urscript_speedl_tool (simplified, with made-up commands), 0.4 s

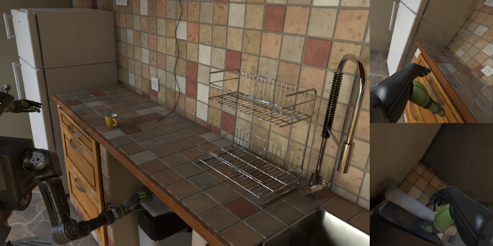R -183 1045 1422, 76 45 46, 38 -89 24, 58, tips 15 9 124, 21 82 126, 4 82 126, -12 82 122, -28 84 109. L -792 598 1647, 86 39 31, 35 -4 -94, 96, tips 15 12 123, 21 -106 124, 4 -106 125, -13 -107 122, -28 -104 102. Camera 1578, 1 38 93, 100 -2 0

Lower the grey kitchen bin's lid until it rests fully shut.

right: speedl(in_tool([0.000, -0.043, -0.009, 0.00, 0.00, 0.00]), a=5)
right: rq_move(106)
right: set_thumb([0.000, 0.003, 0.000])
right: set_index([0.000, 0.000, 0.000])
right: set_middle([0.000, 0.000, 0.000])
right: set_ring([0.000, 0.000, 0.000])
right: set_little([0.000, 0.000, 0.000])
left: speedl(in_tool([0.000, 0.000, 0.000, 0.00, 0.00, 0.00]), a=5)
left: rq_move(0)
left: set_thumb([0.000, 0.000, 0.000])
left: set_index([0.000, 0.000, 0.000])
left: set_middle([0.000, 0.000, 0.000])
left: set_ring([0.000, 0.000, 0.000])
left: set_little([0.000, 0.000, 0.000])
